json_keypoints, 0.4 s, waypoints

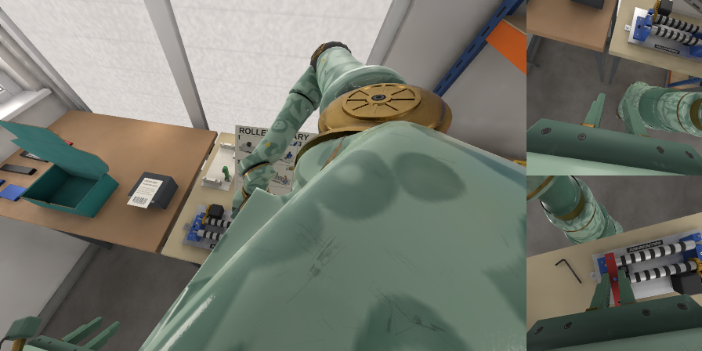R 184 -210 121, -10 34 -94, 95 30 1, 15. L 338 144 154, 16 -45 -88, -94 -33 -1, 32. Base. Head -60 55. Camera 61 -62 670, 29 -49 -82, -86 -50 0
{"right": {"points": [196.2, -251.1, 233.1, 167.7, -215.6, 120.7, 201.0, -205.2, 120.9]}, "left": {"points": [318.5, 198.2, 258.9, 313.4, 135.3, 153.6, 362.6, 152.4, 153.9]}, "base": [0.0, 0.0, 0.000], "head": [-1.043, 0.962]}

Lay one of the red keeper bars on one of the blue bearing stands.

{"right": {"points": [188.1, -250.2, 210.8, 166.2, -212.9, 98.4, 185.6, -206.6, 98.6]}, "left": {"points": [318.8, 198.4, 258.8, 314.0, 135.5, 153.5, 363.1, 152.7, 153.8]}, "base": [0.2, 0.0, 0.000]}
